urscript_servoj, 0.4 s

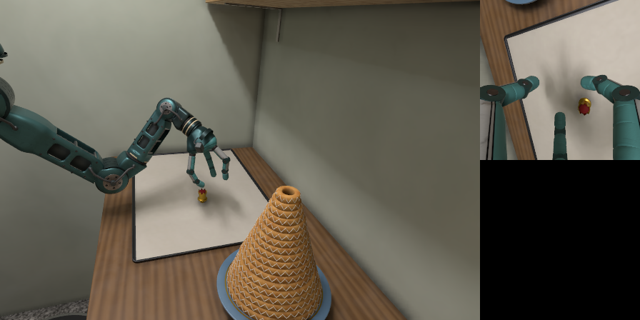R joints 18 38 104 -44 -92 -152, 536 -278 141, 13 -36 -93, -31 87 -38, 69, tips 0 -43 153, 37 21 152, -38 22 153. Torso joints 612. Base. Camera -3 -859 583, 68 60 -43, 68 -73 7
servoj([0.3211, 0.6697, 1.8207, -0.7705, -1.6109, -2.6450])
rq_move(135)
set_thumb([0.000, -0.043, 0.153])
set_index([0.037, 0.021, 0.152])
set_middle([-0.038, 0.022, 0.153])
set_torso([0.612])
set_base([0.000, 0.000, 0.0000])

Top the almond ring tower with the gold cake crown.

servoj([0.1904, 0.5801, 1.7847, -0.8490, -1.5768, -2.5021])
rq_move(136)
set_middle([-0.037, 0.022, 0.153])
set_base([0.000, 0.000, 0.0001])
